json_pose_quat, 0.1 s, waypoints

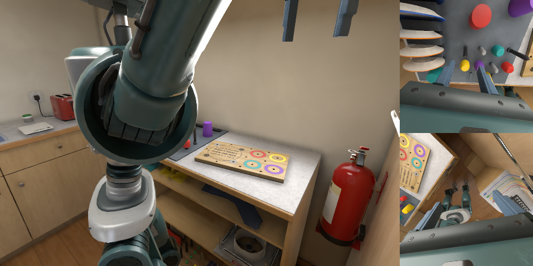R 360 -209 1374, 0 0 -100, 0 -100 0, 110. L 209 652 1046, 0 0 -100, 42 -91 0, 50. Base. Camera 53 -533 1341, 26 89 -37, 96 -29 -2
{"right": {"position": [0.360, -0.209, 1.374], "rotation": [0.000, -1.000, 0.000, 0.000], "gripper": 0.110}, "left": {"position": [0.209, 0.652, 1.046], "rotation": [0.002, 0.977, 0.215, 0.002], "gripper": 0.050}, "base": [0.000, 0.000, 0.000]}

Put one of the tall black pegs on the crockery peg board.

{"left": {"position": [0.209, 0.652, 1.001], "rotation": [0.005, 0.977, 0.214, 0.005], "gripper": 0.031}}
